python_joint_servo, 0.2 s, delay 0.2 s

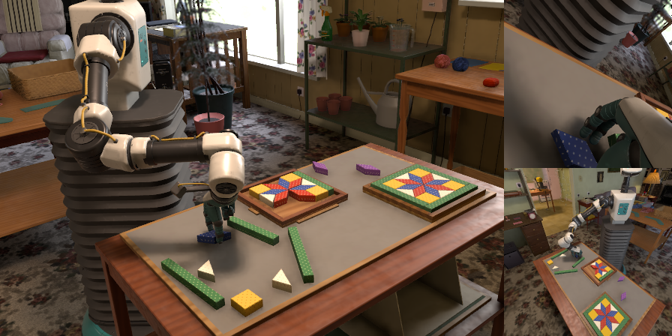R joints 6 57 88 92 -104 -106, 319 -452 34, 0 0 -100, -33 94 0, 41, tips 15 19 124, 24 75 125, 6 75 125, -10 41 66, -22 39 60. Torso joints 321. Base. Camera 486 -1479 656, -7 91 -41, 100 5 -5
arm.servo_j([0.106, 0.996, 1.543, 1.608, -1.811, -1.843])
arm.gripper.move(0.041)
arm.move_thumb(0.015, 0.019, 0.124)
arm.move_index(0.024, 0.075, 0.125)
arm.move_middle(0.006, 0.075, 0.125)
arm.move_ring(-0.010, 0.041, 0.066)
arm.move_little(-0.022, 0.039, 0.060)
torso.move(0.321)
base.move(0.000, 0.000, 0.000)

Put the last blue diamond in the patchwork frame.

arm.servo_j([0.109, 0.990, 1.537, 1.602, -1.814, -1.846])
arm.gripper.move(0.028)
arm.move_thumb(0.016, 0.030, 0.123)
arm.move_index(0.023, 0.067, 0.125)
arm.move_middle(0.006, 0.067, 0.125)
arm.move_ring(-0.010, 0.041, 0.064)
arm.move_little(-0.021, 0.040, 0.059)
